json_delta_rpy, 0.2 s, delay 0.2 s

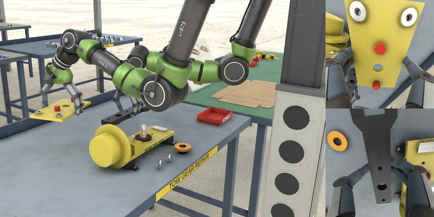R 555 -49 94, -2 -6 -100, -100 1 2, 39, tips 0 -28 144, 12 28 147, -12 28 146. L 609 234 177, 0 0 -100, 95 31 0, 104, tips 0 59 145, 12 -62 147, -12 -62 147. Base. Camera -292 1001 565, 52 -79 -32, -84 -55 2

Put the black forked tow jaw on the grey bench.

{"right": {"position": {"x": 0.9, "y": -0.1, "z": -16.8}, "grip": 0.19}, "left": {"grip": 0.71}}
